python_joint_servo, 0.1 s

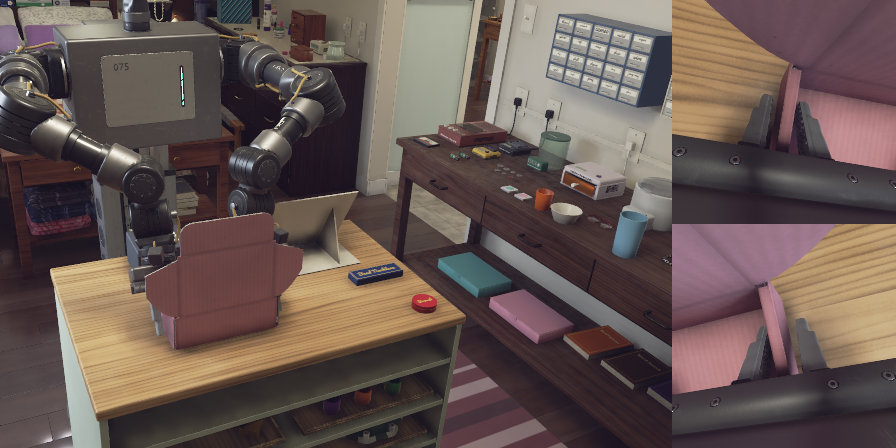R joints 94 12 -119 86 -56 -26 -15, 661 -152 29, 53 -2 -85, -4 -100 0, 26. L joints 93 7 -118 81 -51 -24 -19, 670 47 30, 54 -3 -84, -4 -100 0, 26. Torso joints 748. Base. Camera 1722 -447 771, -77 47 -43, 49 87 7
right.servo_j([1.643, 0.214, -2.076, 1.504, -0.970, -0.448, -0.261])
right.gripper.move(0.026)
left.servo_j([1.615, 0.127, -2.058, 1.415, -0.891, -0.423, -0.334])
left.gripper.move(0.026)
torso.move(0.748)
base.move(0.000, 0.000, 0.000)

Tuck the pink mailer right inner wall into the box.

right.servo_j([1.648, 0.210, -2.072, 1.514, -0.982, -0.460, -0.239])
left.servo_j([1.621, 0.130, -2.055, 1.429, -0.896, -0.430, -0.330])
base.move(0.000, 0.000, 0.001)
